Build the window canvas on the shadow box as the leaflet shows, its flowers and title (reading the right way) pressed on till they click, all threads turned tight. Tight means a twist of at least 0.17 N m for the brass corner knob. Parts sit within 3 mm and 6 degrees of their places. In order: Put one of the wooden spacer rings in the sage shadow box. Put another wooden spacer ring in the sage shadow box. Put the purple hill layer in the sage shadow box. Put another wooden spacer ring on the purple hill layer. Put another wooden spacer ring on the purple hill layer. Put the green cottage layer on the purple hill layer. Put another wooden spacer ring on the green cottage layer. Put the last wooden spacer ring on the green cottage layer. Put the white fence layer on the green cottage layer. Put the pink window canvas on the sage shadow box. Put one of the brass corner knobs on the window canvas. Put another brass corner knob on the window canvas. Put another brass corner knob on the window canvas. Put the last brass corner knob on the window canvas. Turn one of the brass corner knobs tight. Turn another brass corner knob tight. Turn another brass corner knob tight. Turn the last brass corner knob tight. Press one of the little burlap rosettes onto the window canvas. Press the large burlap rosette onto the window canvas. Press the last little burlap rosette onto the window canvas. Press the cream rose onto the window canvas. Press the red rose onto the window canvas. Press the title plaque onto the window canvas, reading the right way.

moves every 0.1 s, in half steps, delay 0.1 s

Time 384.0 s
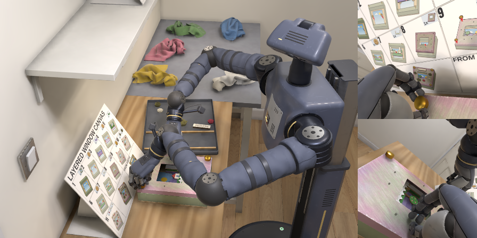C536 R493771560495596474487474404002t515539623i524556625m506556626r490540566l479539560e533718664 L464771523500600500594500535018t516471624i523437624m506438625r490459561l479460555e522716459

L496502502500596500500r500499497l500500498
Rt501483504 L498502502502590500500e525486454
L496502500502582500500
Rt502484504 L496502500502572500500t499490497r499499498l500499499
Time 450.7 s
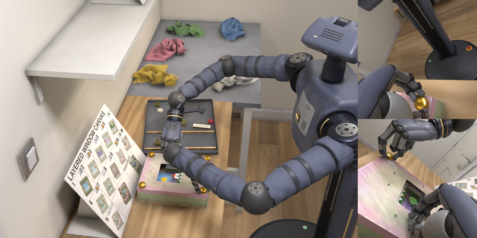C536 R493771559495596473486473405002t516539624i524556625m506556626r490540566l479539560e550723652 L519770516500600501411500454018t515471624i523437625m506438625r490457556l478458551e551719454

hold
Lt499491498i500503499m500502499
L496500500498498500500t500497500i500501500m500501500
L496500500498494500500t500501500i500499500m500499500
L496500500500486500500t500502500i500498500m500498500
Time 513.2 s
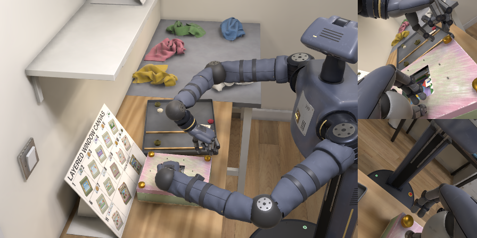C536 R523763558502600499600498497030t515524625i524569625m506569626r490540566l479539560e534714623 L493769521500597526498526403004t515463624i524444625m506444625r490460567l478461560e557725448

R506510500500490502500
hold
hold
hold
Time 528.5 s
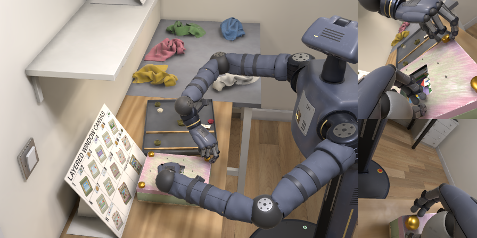C536 R525770558500600499579499439032t515523624i524570626m507570626r490540566l479539560e539713638 L493770522500596526498526404003t515462624i524444625m506444625r490460567l478461560e557727449

R496506500502410500500
R496504500502424500500
R496504500502454500500
R494504500502482500500
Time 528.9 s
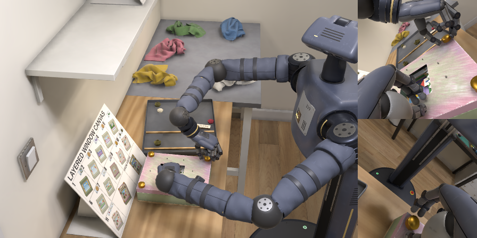C536 R525770558501600499600499499032t515523624i524570626m507570626r490540566l479539560e534713623 L493770522500596526498526404003t515462624i524444625m506444625r490460567l478461560e557727449

hold
hold
Rt500504500i500495500m500495500
Rt500505500i500494500m500494500
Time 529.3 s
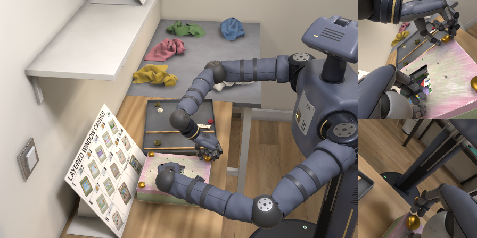C536 R525770558501600500600499507032t515523624i524570626m507570626r490540566l479539560e534713620 L493770522500596526498526404003t515462624i524444625m506444625r490460567l478461560e557727449

Rt500505500i500494500m500494500
R496502500500502500500t500505500i499495500m500495500
Rt500504500
R496502500500502500500t500504499i499497499m500498499l500500499
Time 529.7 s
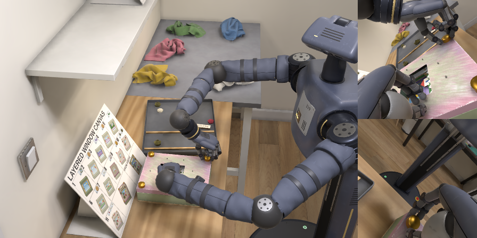C536 R525770558500600500600500506020t515528625i524563626m507564626r490540566l479539560e534713621 L493770522500596526498526404003t515462624i524444625m506444625r490460567l478461560e557727449

R496504500500504500500t501508498i499496498m500496498r500501498l500500498
R496504500500512500500t501511497i499494498m499495497r500500497l501500497e501494510
R496502500500538500500r500500497
R496502500500566500500t501512497i499493499m500494498r500500497l501500497
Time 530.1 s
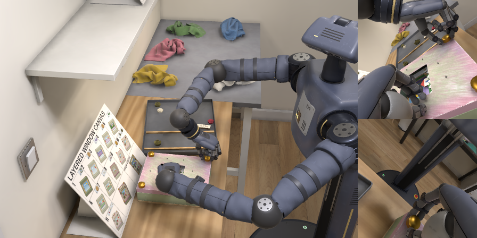C536 R525770558500600500600500499019t515529624i524563625m506563625r490540564l479539557e534713622 L493770522500596526498526404003t515462624i524444625m506444625r490460567l478461560e557727449

R496502500498584500500i499493498r500500497e521506572
R494502500498592498500r500500497l500500498
R494502498500594498500r500500497l500500498
R494502498500594500500e534496577
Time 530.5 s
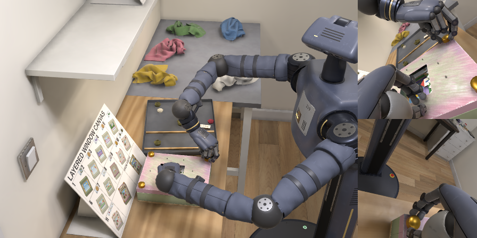C536 R525770558500600500581500441018t515529624i524562626m507563625r490540560l479539555e538713635 L493770522500596526498526404003t515462624i524444625m506444625r490460567l478461560e557727449

R494502500498594500500m499494498r500501497l500501498
R494502502498592500500e535480565
R494502500498584500500 Lt498519503
R494502500500576500500r499501499l500501499
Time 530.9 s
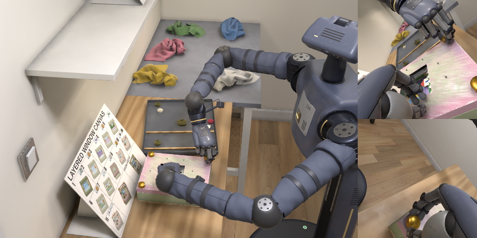C536 R525770558500600500526500403018t515530624i524563626m506563625r491541557l479540552e546711650 L493770522500596526498526404003t515462624i524444625m506444625r490460567l478461560e557727449

R494502500500568500500
R496502500500562500500
R496502500500558500500r500502499l500501499
R494502500500558500500 Lt498519504
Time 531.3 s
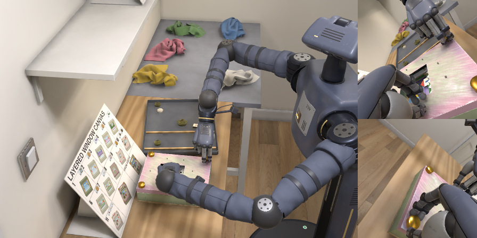C536 R525770558500600500478500403018t515530624i524563626m506562625r490542557l478541552e550707656 L493770522500596526498526404003t515462624i524444625m506444625r490460567l478461560e557727449

R494502500500558498500
R494502500500562498500
R494502500500570500500e491524485
R494502500500576500500
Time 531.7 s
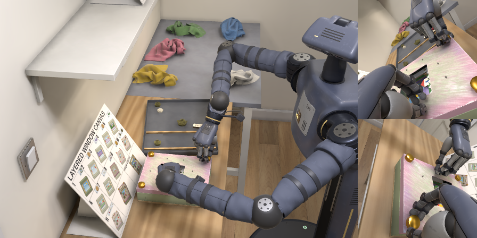C536 R525770558500600500438500422018t515530624i524563626m506562625r490543556l478542551e550709657 L493770522500596527498527404002t515461625i524444625m506444625r490460567l478461560e557727449

R494502500500578500500
R494502500500570500500e473522454
R494502500500544500500
Lt499520502
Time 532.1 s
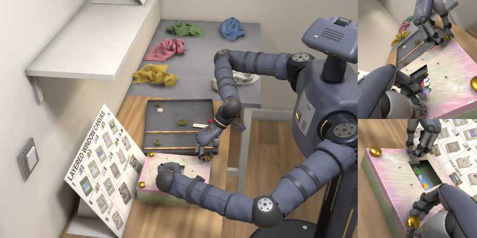C536 R525770558500600499407499463018t515529625i524562625m506562625r490543556l478542551e546715650 L493770522500596526498526404002t515461625i524444625m506444625r490460567l478461560e557727449

hold
R494502500500500500500
hold
hold
Rt501509498i499495499m500497499
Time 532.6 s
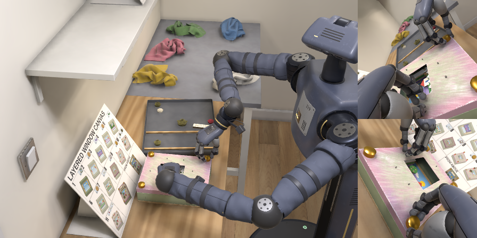C536 R525770558499600499406499466018t515529625i524562625m506562625r490543556l478542551e545716648 L493770522500596526498526404003t515462623i524444625m506444625r490460567l478461560e557727449

R496502500502498500500t500503500i500498500m500499500
R496500500502494500500t500499500i500501500m500501500
R496500500500488498500t500498500i500502500m500502500
R496500500500464498500t500497499i500504499m500503499
R496500500500436498500t500496500i500504500m500505500
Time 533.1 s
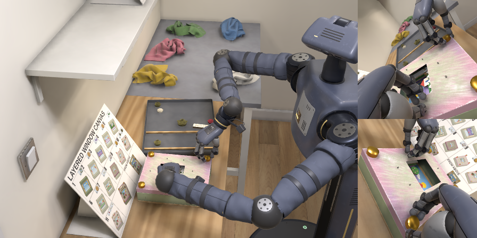C536 R524770558499600500409499459022t515527625i524564626m506563626r490543556l478542551e545715649 L493770522500596527498527404003t515462623i524444625m506444625r490460567l478461560e557727449

R496502500500424498500t500495500i500506500m500506500r500498504l500499504e523466540 Lt498519503
R496502500500424500500t500498500m500505500r500499503l500499503 Lt498519504
R496500498498430500500r500498507l501498505 Lt498518504
R496500498498436500500r500500504l500500503
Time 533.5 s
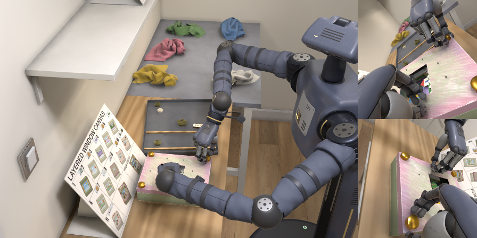C536 R524770558499600501442500418032t515523625i524570626m506570625r490542559l478540554e549709656 L493770522500596526498526404003t515462624i524444625m506444625r490460567l478461560e557727449

R496502500498442498500r500500504l500500503
R496504500500444498500r500500502l500500503
R496502498500444500500r500500502l500500502
R496502498500442500500
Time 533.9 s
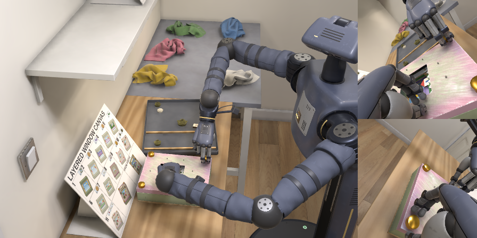C536 R525770558500600500482500402033t515523624i524570626m506570625r490541564l478540558e550705657 L493770522500596526498526404003t515462624i524444625m506444625r490460567l478461560e557727449

R496502500500438498500r500499501l501500501
R496502500500430498500r500499501
R496502498500420500500r500499501e473522456
R496502498500410500500l500499501
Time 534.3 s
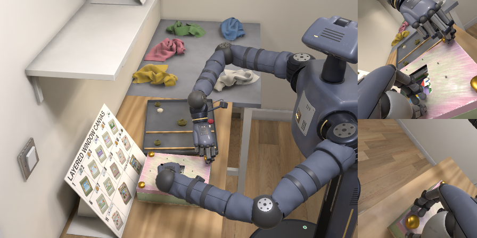C536 R525770558500600500529500404033t515523624i524570626m506570625r490540565l479540559e547709652 L493770522500596526498526404003t515462624i524444625m506444625r490460567l478461560e557727449

R496502498500404500500e461510427
R496504498500402498500
R496504498500402500500
R496506500502404500500e470498416
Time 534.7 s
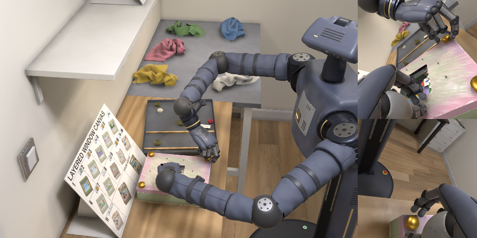C536 R525770558500600499584499446033t515523624i524570626m506570625r490540566l479539560e539712638 L493770522500596526498526404002t515461624i524444625m506444625r490460567l478461560e557727449

R496506500502410500500
R496504500502422500500
R496504500502452500500
Re495490484 Lt498519502
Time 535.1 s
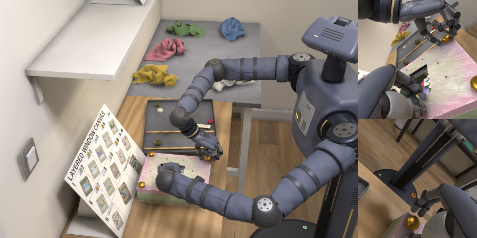C536 R525770558501600499600499503033t515523624i524570626m506570625r490540566l478539560e534712623 L493770522500596526498526404002t515461624i524444625m506444625r490460567l478461560e557727449

hold
hold
Lt498519503
R496502498500498500500e502520498 Lt498519504
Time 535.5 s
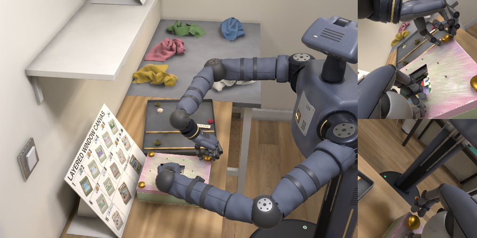C536 R525770558501600500600499506033t515523624i524570626m506570625r490540566l478539560e534711621 L493771522500596526498526404003t515462623i524444625m506444625r490460567l478461560e557727449

Re506540500
Re508546501
Re508544499
Re508538499
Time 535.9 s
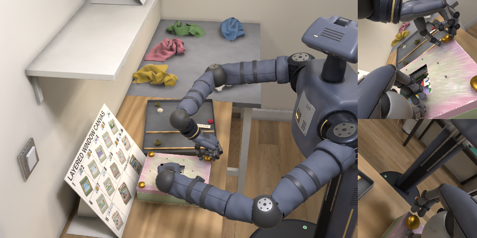C536 R525770558501600500600500507033t515523624i524570626m506570625r490540566l478539560e535717621 L493770522500596526498526404003t515462623i524444625m506444625r490460567l478461560e557727449

Lt498518504
hold
R496502500
hold
hold
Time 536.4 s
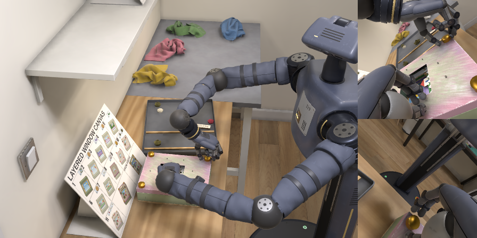C536 R525770558500600500600500507033t515523624i524570626m506570625r490540566l478539560e536722620 L493770522500596526498526404002t515461624i524444625m506444625r490460567l478461560e557727449

R496502500500502500500t500505500i500494500m500495500
Re498488504
Rt500505500i500494500m500495500
Rt500505500i500496500m500495500
R496504500t500501500i500499500m501500500
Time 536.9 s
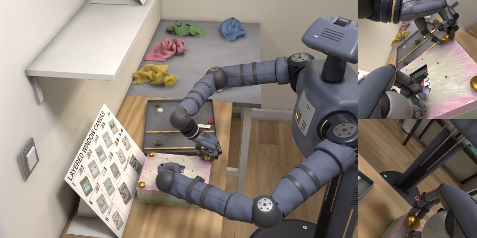C536 R525770558500600500600500506022t515528625i524564626m506565625r490540566l478539560e535720621 L493770522500596526498526404002t515461624i524444625m506444625r490460567l478461560e557727449

R496504500500502500500t500504499i499497499m500499499r500500499l500500499
R496504500500504500500t501509497i499495498m500498498r500500497l501500497
R496502500500512498500t501511497i499494498m500496498
R496502500500540498500r500500497l501501497
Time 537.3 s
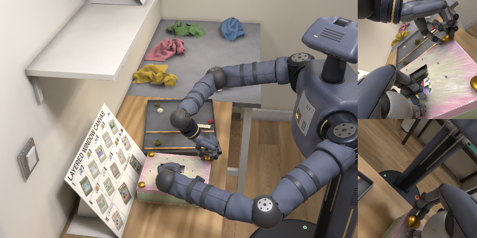C536 R525771558500600500600500504019t515529624i524563625m506564624r490540564l479539558e535720621 L493770522500596526498526404002t515461624i524444625m506444625r490460567l478461560e557727449

R496502500500570500500t501511497m500496499r500500497l501501497
R496502500500588500500r500500497e523508572
R496502498500594500500r500500497l500500498
R496502498500598500500i499494499r500500497l500500498
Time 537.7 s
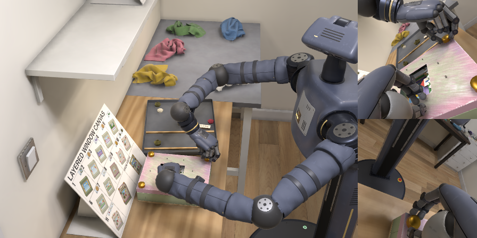C536 R525771558500600500589500453018t514530624i524563625m506564625r490540560l479540555e538722631 L493770522500596526498526404003t515461624i524444625m506444625r490460567l478461560e557727449

R496502498498600500500 Lt498519503
R496502500498598500500i499494498r500501498l500501498e542498577
R496502500498596500500
R494502498498590498500
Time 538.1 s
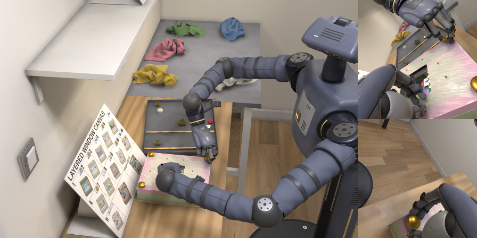C536 R525771558499600500536501407018t514530624i524563625m506564625r491540558l479540552e547723648 L493770522500596526498526404003t515462624i524444625m506444625r490460567l478461560e557727449

R494502498498582498500t503510498r499501499l500501499
R494502498498576500500
R496502498500572500500
R496502500500572498500t501511497r500502499e506498506
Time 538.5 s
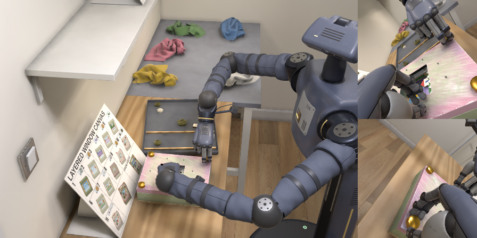C536 R525771558500600500477499403018t516529624i524563625m506563624r490541557l478542551e553722657 L493770522500596526498526404003t515462624i524444625m506444625r490460567l478461560e557727449

R496502500500572498500
R494502500500578500500
R494502500500584500500
R494502500500584500500 L500530496
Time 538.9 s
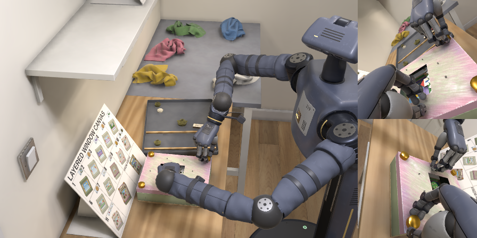C536 R525771558500600500430500429018t515530624i524563625m506563625r490543556l478542551e553724657 L493770522500596526498526404003t515462624i524444625m506444625r490460567l478461560e557727449

R494502500500576500500
R494500500500548500500
hold
R494502500
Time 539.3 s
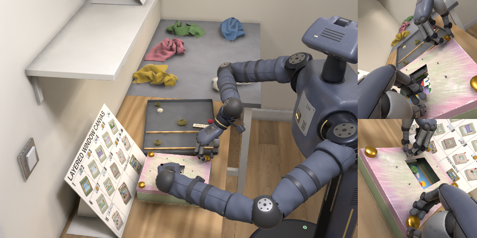C536 R525770558500600499406499466018t515530624i524563625m506563625r490543556l478542551e550731649 L493770522500596527498527404002t515461624i524444625m506444625r490460567l478461560e557727449

R494502500502500500500
hold
hold
Rt502508498i499495499m500497499 Lt499519504
R494502500500498500500t501503500i500498500m500499500
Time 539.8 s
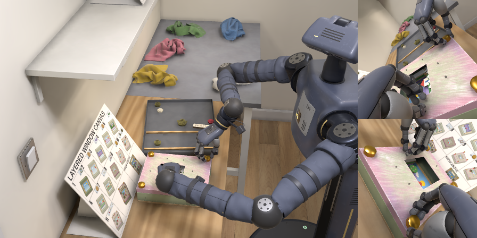C536 R525771558499600500406499466018t515530624i524563625m506563624r490543556l478542551e550731648 L493770522500596526498526404003t515462624i524444625m506444625r490460567l478461560e557727449

R494500498500494500500t500499500i500501500m500501500
R494500500500488498500t500498500i500502500m500502500
R494500500500460498500t500497500i500504500m500504500
R496502500500432498500t500497500i500505500m500505500
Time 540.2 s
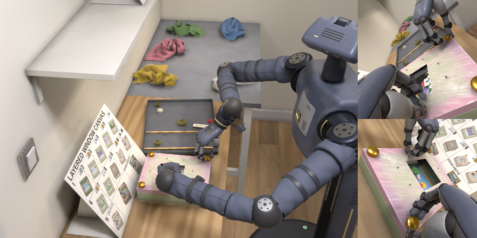C536 R524770558500600500409500459023t515527625i524564625m506565625r490543556l478542551e550730649 L493770522500596526498526404002t515461625i524444625m506444625r490460567l478461560e557727449

R498502500500420500500t500496500i500505500r500498504l500499501e519462544
R498502500500418500500t500498500m500503501r500499504l500498505 Lt498520502
R496500498498422500500i499502500r500498507l500499504
R496502498498428498500l500499503
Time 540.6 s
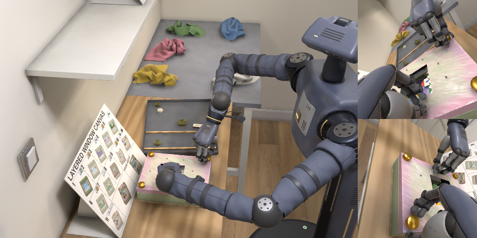C536 R525770558499600501446500416031t515523625i524570625m506570625r490542560l478540554e553723657 L493770522500596526498526404003t515462624i524444625m506444625r490460567l478461560e557727449

R496502500498430498500r500500503l500500502
R496502498498430498500r500500502 Lt498519503
R496502498500428500500r500500502l501500502
R496502498500424500500
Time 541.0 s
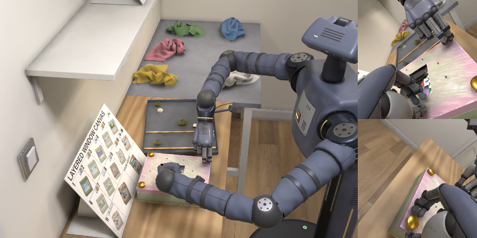C536 R524770558500600500495500400032t515523625i523570625m506570626r490541564l478540557e552720657 L493770522500596526498526404003t515462623i524444625m506444625r490460567l478461560e557727449

R496502498500414500500r500500502l500500502
R496502498500406498500
R498504498500400498500l500500501
R496502498500398500500e458496419 Lt498518504
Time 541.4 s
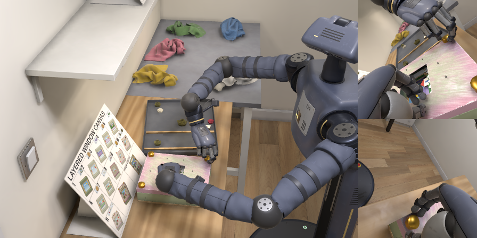C536 R524770558500600499555499417032t515523625i523570625m506570626r490541566l478540559e546722647 L493770522500596526498526404003t515462623i524444625m506444625r490460567l478461560e557727449

R496504500502398500500l501499501
R496504500502398500500
R498506500502404500500e472486420
R496504500502418500500e477476432
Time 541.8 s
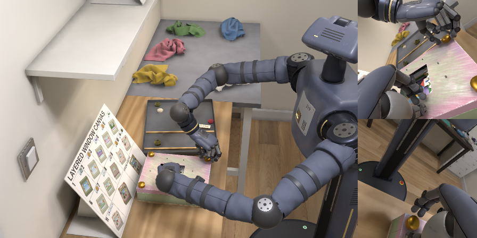C536 R525770558501600499597499476032t515523625i523570625m506570626r490541567l479539560e538721630 L493770522500596526498526404002t515461624i524444625m506444625r490460567l478461560e557727449

R496504500502450500500
hold
hold
hold
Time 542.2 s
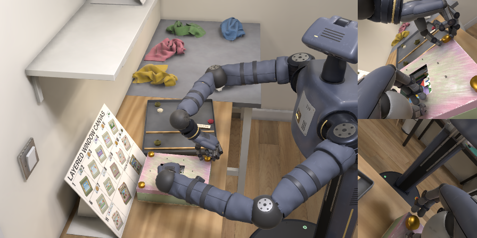C536 R525770558501600500600499507032t515523625i523570625m506570626r490541567l479539560e535718621 L493770522500596526498526404002t515461624i524444625m506444625r490460567l478461560e557727449

Rt500505500i500496500m500495500
Rt500506500i500495500m500494500
R494502500500502500500t500506500i500495500m500494500
Rt500502500i500495500m500495500 Lt498519503
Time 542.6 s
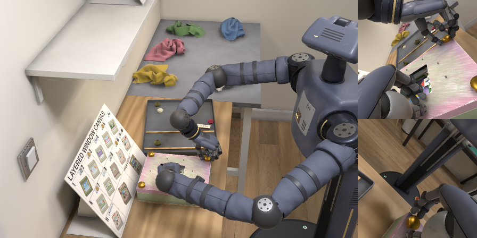C536 R525771558500600500600500506023t515527625i523566625m506565626r490541567l479539560e535718621 L493770522500596526498526404002t515461624i524444625m506444625r490460567l478461560e557727449

R496502500500504500500t500503499i500499500m500499499r500500499
R496502498500512500500t500507498i500498499m500497498r500500498l500501498
R496504500500540500500t501511497i500497499m500496498r500500497l501500497e506498531
R496502500500570500500r500500497l501500497 Lt498520503
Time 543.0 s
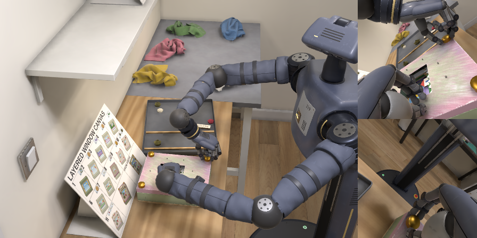C536 R525771558500600500600500498020t515529624i524564625m507564625r490541565l479539559e535718622 L493770522500596526498526404002t515461624i524444625m506444625r490460567l478461560e557727449

R496502500500590498500t501508498r500500497l501500497
R496502500498600498500t502509498i499496499m499495498r500500497
R496502500498602500500t502510498m499494498r500500497l500500498e538504589
R496502500500602500500t502511497i499495498r500500497l500500498
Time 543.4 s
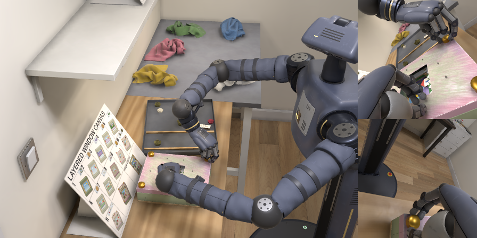C536 R524771558500600500577500437019t515530624i524564625m506563625r490540561l479539555e540720636 L493770522500596526498526404003t515462624i524444625m506444625r490460567l478461560e557727449

R496502500500598500500l500500498
R496502498498596500500r500501497l500501498
R496502498498588500500e532482553
R496502498498580500500t501509497i499496499m500496498l500501498
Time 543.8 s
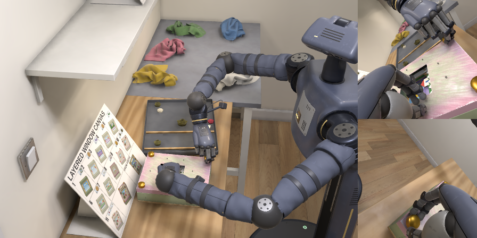C536 R524771558500600500517500401018t515530624i524563625m506563625r490541558l479540553e548719652 L493770522500596526498526404003t515462624i524444625m506444625r490460567l478461560e557727449

R496500498498574498500t501511497r499501498
R496502498500570498500t501510498m500496499l500501499
R496502498500568500500
R496502498500570500500t502511497r500502499
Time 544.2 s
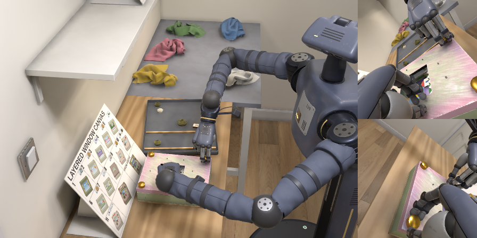C536 R525771558500600500465500406018t515530624i524563625m506563625r490542556l478541551e552717658 L493770522500596526498526404003t515462624i524444625m506444625r490460567l478461560e557727449

R494502500500576500500
R494502500500582500500
R494502498500584500500
R494502498500578500500e472528448
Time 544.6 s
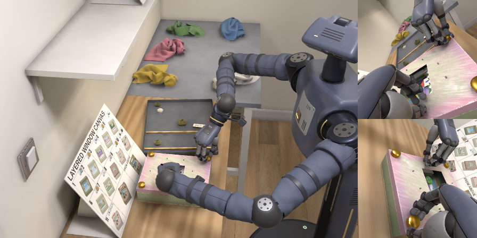C536 R525771558499600499420499440018t515530624i524564625m506563625r490543556l478541551e552722655 L493770522500596526498526404003t515462624i524444625m506444625r490460567l478461560e557727449

R494502500502550500500
Lt499519502
R494502500502504498500
hold
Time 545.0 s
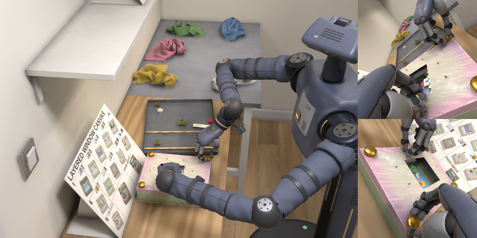C536 R525771558499600499406499465018t515530624i524563625m506563625r490543556l478541551e548726649 L493770522500596526498526404003t515462623i524444625m506444625r490460567l478461560e557727449

Rt502508498
R494502498t500503500i500499500m500499500 Lt499518504
R494502498500498500500t500499500i500501500m500501500
R494500500500494500500t500498500i500503500m500503500
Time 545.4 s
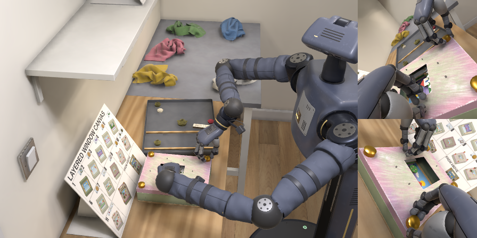C536 R525771558499600500406499466020t514528625i524563625m506563625r490543556l478541551e548726648 L493771522500596526498526404003t515462623i524444625m506444625r490460567l478461560e557727449

R496500500500488498500t500498499i500504500m500504500 Lt499517504
R496500500502462498500t500497499i500505500m500505500
R496502500502432500500t500496500m500505500r500498504l500500503
R496502502500418500500t500497500l500499503
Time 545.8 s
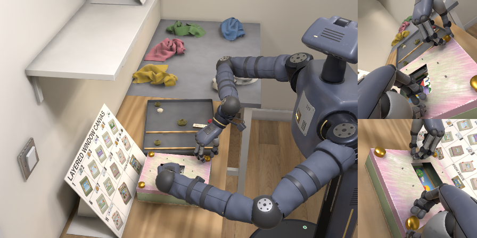C536 R524770558500600500415500447028t514525624i524568625m506567625r490543556l478541551e549724651 L493771522500596526498526404002t515461623i524444625m506444625r490460567l478461560e557727449

R498502502498418498500r500498507l501498506
R496500500498424498500i500501500r500499504e506464521 Lt499518504
R496502498498430500500r500500504l500500503
R496502498498432500500r500500502l500500502
